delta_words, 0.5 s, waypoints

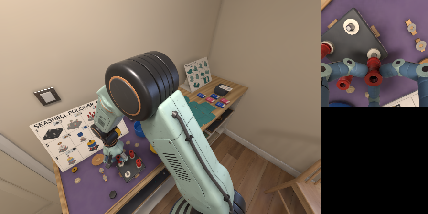R -224 621 318, 1 100 0, -91 1 41, 19, tips 0 -19 132, 15 8 132, -15 8 132. Base. Camera 1570, 0 64 77, 100 0 0

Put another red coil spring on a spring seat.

R down 26 tipaway 0 close 14t500504498i494497497m506496496 B500500500
